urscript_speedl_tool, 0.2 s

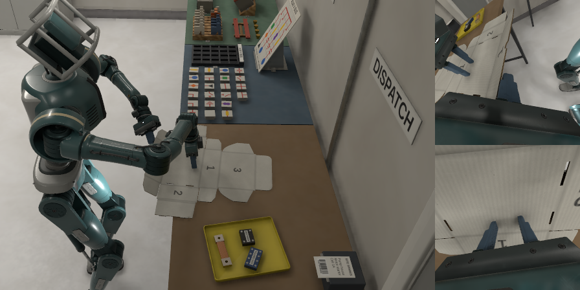R -55 1208 1288, 11 99 0, -7 1 100, 44. L -227 1199 1361, 34 52 -78, -79 61 6, 0. Base. Camera 2125, 2 66 75, 100 -3 0

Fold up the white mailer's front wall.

speedl(in_tool([0.000, 0.000, 0.000, 0.00, 0.00, 0.00]), a=5) # right
rq_move(152) # right
speedl(in_tool([0.012, -0.157, -0.005, -0.56, -0.09, -0.60]), a=5) # left
rq_move(255) # left
set_base([0.000, 0.000, 0.00])
